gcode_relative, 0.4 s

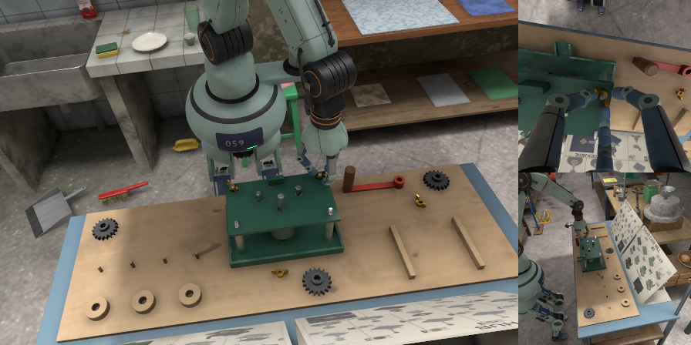R 384 179 148, 1 0 -100, 37 93 1, 25, tips 0 -20 147, 18 10 147, -19 11 147. Base. Camera 954 20 795, -68 2 -74, 11 99 -8

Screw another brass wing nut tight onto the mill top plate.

G91 G1 X-2.3 Y-4.5 Z-4.0 A0.0 B0.0 C0.0 S0.0
M100 (thumb) 0.0 7.0 -3.7
M100 (index) -11.0 -5.3 -6.1
M100 (middle) 11.6 -6.4 -6.0
